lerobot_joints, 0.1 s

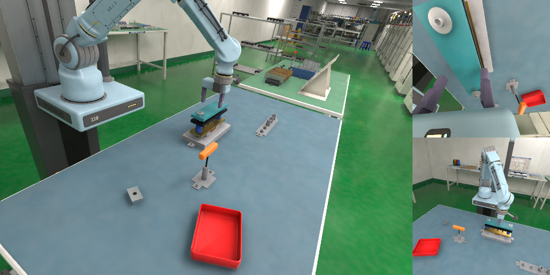R joints -12 42 21 96 -34 53 119, 548 241 149, 0 0 -100, 100 1 0, 66. Torso joints 575. Base. Camera 901 -495 486, -40 76 -52, 84 53 13
{"j1.pos": -12.4, "j2.pos": 42.3, "j3.pos": 21.3, "j4.pos": 95.9, "j5.pos": -34.5, "j6.pos": 53.1, "j7.pos": 118.7, "grip.pos": 92, "t1.pos": 575.3, "forward.pos": 0.0, "left.pos": 0.0, "turn_left.pos": 0.0}

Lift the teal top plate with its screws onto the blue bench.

{"j1.pos": -12.7, "j2.pos": 43.5, "j3.pos": 20.6, "j4.pos": 96.3, "j5.pos": -34.4, "j6.pos": 51.1, "j7.pos": 119.6, "grip.pos": 92, "t1.pos": 575.3, "forward.pos": 0.0, "left.pos": 0.1, "turn_left.pos": 0.0}
